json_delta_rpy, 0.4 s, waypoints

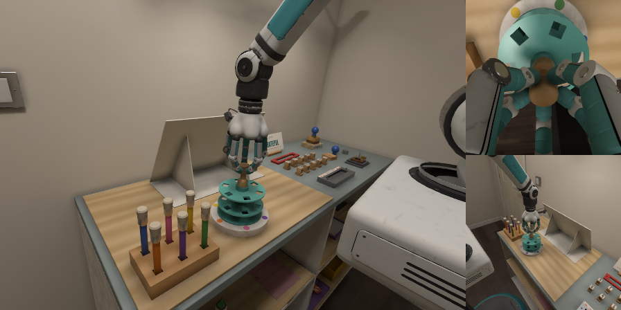R 470 44 177, 0 0 -100, -92 -39 0, 23, tips 0 -19 145, 19 -6 146, 12 16 146, -11 16 145, -19 -6 145. Base. Camera 111 480 420, 64 -69 -35, -71 -70 8

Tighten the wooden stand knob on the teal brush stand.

{"arm": {"position": {"x": 0.2, "y": 0.5, "z": 1.2}, "rotation": {"roll": -0.1, "pitch": 0.1, "yaw": -4.0}, "grip": 0.06, "thumb": {"thumb_x": 0.0, "thumb_y": 2.8, "thumb_z": -1.0}, "index": {"index_x": -3.9, "index_y": 2.0, "index_z": -1.9}, "middle": {"middle_x": -2.9, "middle_y": -2.8, "middle_z": -1.8}, "ring": {"ring_x": 1.8, "ring_y": -2.8, "ring_z": -1.8}, "little": {"little_x": 3.7, "little_y": 0.9, "little_z": -1.8}}, "base": {"forward": -0.1, "left": -0.1, "turn_left": 0.0}}
